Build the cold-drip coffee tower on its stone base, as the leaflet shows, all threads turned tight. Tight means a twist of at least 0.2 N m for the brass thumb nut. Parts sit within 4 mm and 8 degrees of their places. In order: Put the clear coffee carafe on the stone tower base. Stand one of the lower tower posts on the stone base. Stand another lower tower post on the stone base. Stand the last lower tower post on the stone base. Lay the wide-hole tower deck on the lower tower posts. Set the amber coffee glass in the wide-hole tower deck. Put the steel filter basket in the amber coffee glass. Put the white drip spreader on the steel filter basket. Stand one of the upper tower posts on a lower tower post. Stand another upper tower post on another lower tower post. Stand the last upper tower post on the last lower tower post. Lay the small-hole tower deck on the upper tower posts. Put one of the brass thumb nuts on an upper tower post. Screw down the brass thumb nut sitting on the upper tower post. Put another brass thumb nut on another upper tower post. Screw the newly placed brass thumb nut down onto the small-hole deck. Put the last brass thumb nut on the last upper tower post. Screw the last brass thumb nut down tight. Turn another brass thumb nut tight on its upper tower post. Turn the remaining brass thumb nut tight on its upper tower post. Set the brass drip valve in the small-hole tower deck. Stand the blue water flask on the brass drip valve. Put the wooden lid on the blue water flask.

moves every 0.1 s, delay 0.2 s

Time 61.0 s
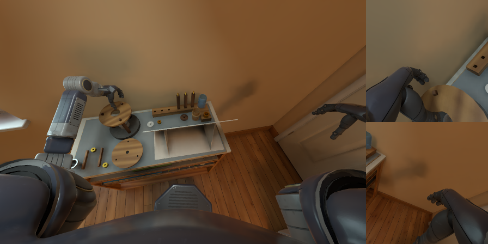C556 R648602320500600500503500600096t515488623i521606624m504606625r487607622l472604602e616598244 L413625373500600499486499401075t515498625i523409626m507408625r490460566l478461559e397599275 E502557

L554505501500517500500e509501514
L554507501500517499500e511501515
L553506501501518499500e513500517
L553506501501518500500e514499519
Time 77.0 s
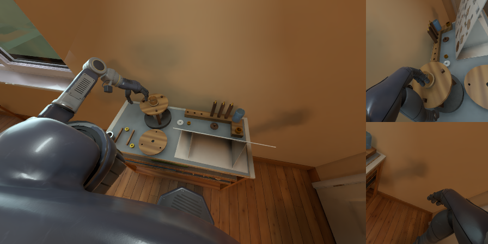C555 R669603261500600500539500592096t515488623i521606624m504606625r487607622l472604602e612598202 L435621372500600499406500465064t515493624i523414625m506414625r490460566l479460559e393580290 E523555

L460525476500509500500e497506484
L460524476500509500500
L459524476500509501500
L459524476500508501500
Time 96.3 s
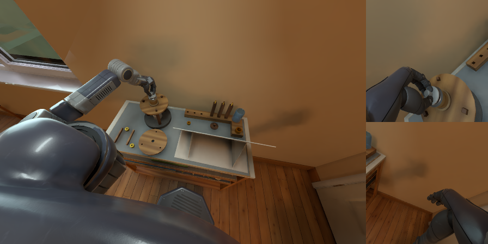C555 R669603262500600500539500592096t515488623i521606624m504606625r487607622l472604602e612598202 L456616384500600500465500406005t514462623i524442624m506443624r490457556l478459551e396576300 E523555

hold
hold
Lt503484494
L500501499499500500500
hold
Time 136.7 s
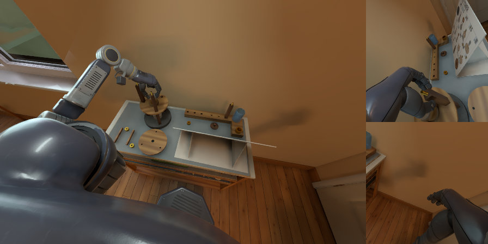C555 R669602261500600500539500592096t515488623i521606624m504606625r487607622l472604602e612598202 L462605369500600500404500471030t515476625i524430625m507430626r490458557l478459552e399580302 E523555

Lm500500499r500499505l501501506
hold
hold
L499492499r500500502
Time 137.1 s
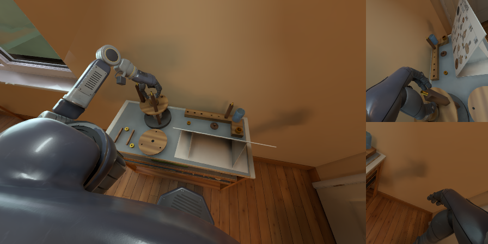C555 R669602261500600500539500592096t515488623i521606624m504606625r487607622l472604602e612598202 L462605369500600500404500471032t515477625i524430625m507430625r490459563l479461558e399580302 E523555

L499480499e498486505
L504468500500499500500r500501501e499479510
L512460500500496500500r500501501e502475515
L525469501500493500500e506480517
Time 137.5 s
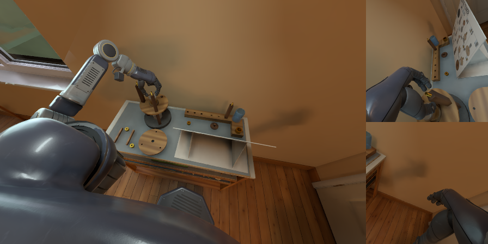C555 R669602261500600500539500592096t515488623i521606624m504606625r487607622l472604602e612598202 L463597369500600501404500470032t515477625i524430625m507430625r490459565l479461559e398575304 E523555

L539489503500490500500e511489519
L547506504500487500500e515496520
L549512504500486500500e517496521
L548513504500486500500
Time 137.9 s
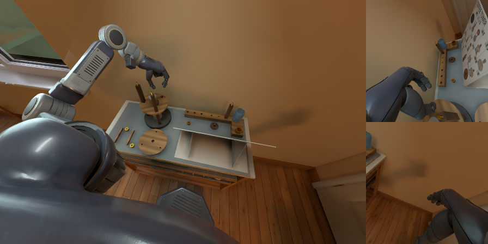C555 R669602261500600500539500592096t515488623i521606624m504606625r487607622l472604602e612598202 L478591371499600500410499456032t515477625i524430625m507430625r490460566l479461559e402569312 E523555

L548513503500486500500
L548513503501486499500
L549513504501487499500
L549514504500487499500e537496525
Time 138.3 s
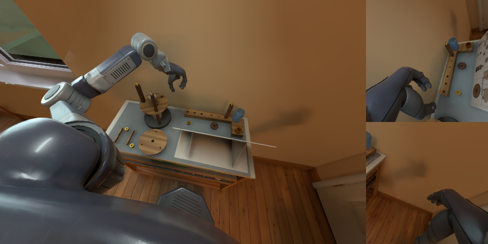C555 R669602261500600500539500592096t515488623i521606624m504606625r487607622l472604602e612598202 L500597373499600500421499438032t515477625i524430625m507430625r490460566l479461559e413567323 E523555

L548514504500486499500e539495523
L547513504501486500500e543497521
L547513504501486500500e548498519
L548513504500486499500e550499515
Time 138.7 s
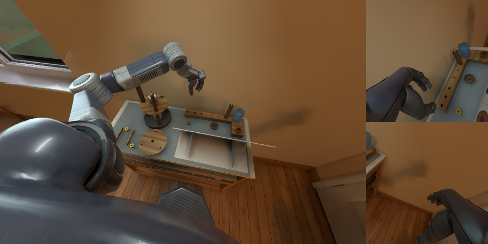C555 R669602261500600500539500592096t515488623i521606624m504606625r487607622l472604602e612598202 L522603375499600500435499424032t515477625i524430625m507430625r490460566l479461559e430565333 E523555

L548512504500486499500e552500511
L547513504500486500500e556500507
L547513504501486500500e559499503
L548513504501487499500e558501497
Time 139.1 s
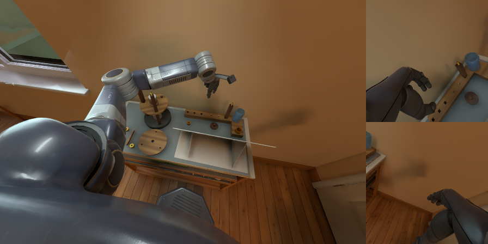C555 R669603261500600500539500592096t515488623i521606624m504606625r487607622l472604602e612598202 L547610378499600499456499410032t515477625i524430625m507430625r490460566l479461559e454565339 E523555

L547513504500487499500e561500492
L545513504500487500500
L542511504501487500500
L531511502501490499500
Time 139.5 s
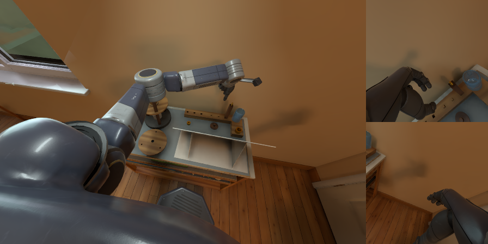C555 R669602261500600500539500592096t515488623i521606624m504606625r487607622l472604602e612598202 L566615380499600499472499404032t515477625i524430625m507430625r490460566l479461559e480564336 E523555

L516513501501495499500
L505512501500498499500
hold
hold
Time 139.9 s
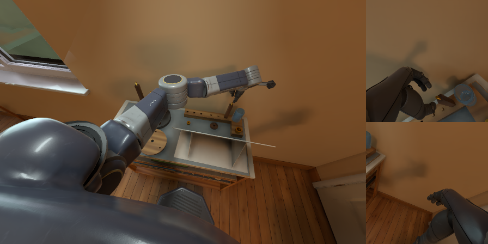C555 R668602261500600500539500592096t515488623i521606624m504606625r487607622l472604602e612598202 L575621381500600499482499402032t515477625i524430625m507430625r490460566l479461559e494566330 E523555

hold
hold
L499508499
L499517499
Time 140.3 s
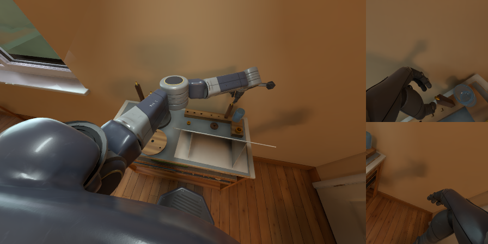C555 R669602261500600500539500592096t515488623i521606624m504606625r487607622l472604602e612598202 L575621381500600500482500402032t515477625i524430625m507430625r490460566l479461559e494566330 E523555

L498519499
L498517500
L498517499
L499516499
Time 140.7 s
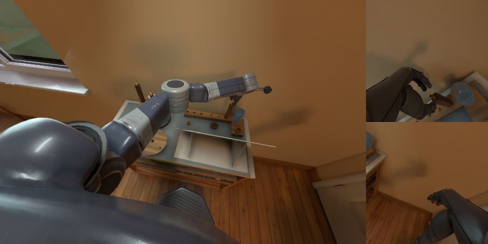C555 R669602261500600500539500592096t515488623i521606624m504606625r487607622l472604602e612598202 L575630381500600499482499402032t515477625i524430625m507430625r490460566l479461559e495570328 E523555

L498515499
L498512499e505501497
L498506499e504499498
hold
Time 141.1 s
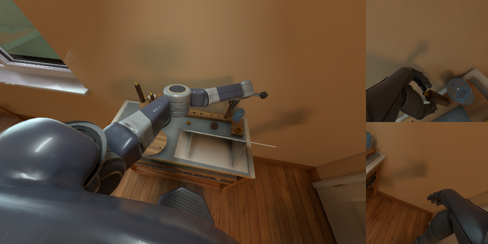C555 R669602261500600500539500592096t515488623i521606624m504606625r487607622l472604602e612598202 L575636381500600499481499402032t515477625i524430625m507430625r490460566l479461559e496572327 E523555

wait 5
L498499499
hold
hold
Lt500494500i500505500m500504500
hold
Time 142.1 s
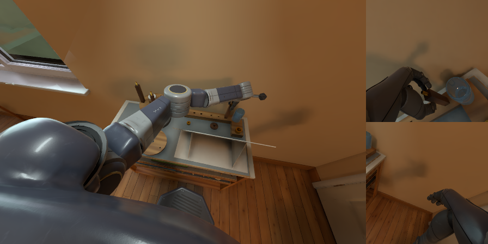C555 R669602261500600500539500592096t515488623i521606624m504606625r487607622l472604602e612598202 L575636381500600500481500402032t515477625i524430625m507430625r490460566l479461559e496572327 E523555

Lt500494500i500505500m500504500
Lt500495500i500505500m500504500
Lt500495500i500505500m500504500
Lt500495500i500505500m500504500
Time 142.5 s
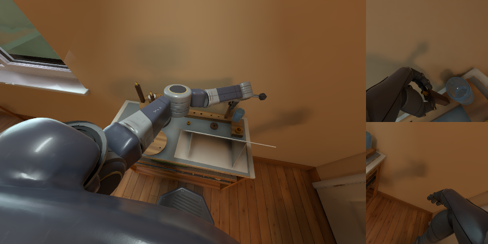C555 R669602261500600500539500592096t515488623i521606624m504606625r487607622l472604602e612598202 L575636381500600500481500402020t515470625i524436625m507434625r490460566l479461559e496572327 E523555

Lt500500499i500500499m500505501
Lt500495498i499503499m500501499
Lt501488496i499505498m499503498r500500498l500499498
Lt502482495i499508498m499505497r500500497l501500497
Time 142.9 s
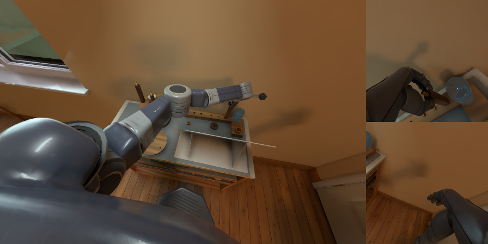C555 R669602261500600500539500592096t515488623i521606624m504606625r487607622l472604602e612598202 L575636381500600500481500402018t515470625i524438625m507438626r490460566l479461559e496572327 E523555

L498494499m499506497
L497485499m500507497r500500497l501500497
L489480501t501485495i498509497r500500497
L475480503500503500500l500500498
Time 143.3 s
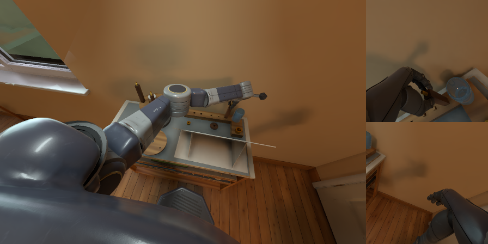C555 R669602261500600500539500592096t515488623i521606624m504606625r487607622l472604602e611598202 L575634381501600500482500402015t515468624i524438625m506437625r490460563l480461556e495571328 E523555

L461483506500505500500r500500497l500500498
L452484508500506500500e447498519
L448484507500507500500r500499497l500499498e446495516
L449484507499507500500
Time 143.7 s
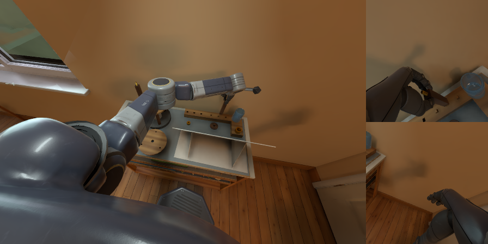C555 R669602261500600500539500592096t515488623i521606624m504606625r487607622l472604602e612598202 L560626383501600500475500403015t515468624i523438625m506437625r491460559l479461554e476570336 E523555

L450484507499507500500
L450484507500506500500r499499498l500499499
L449484507500506500500e452496497
L449484507499507500500e453493494
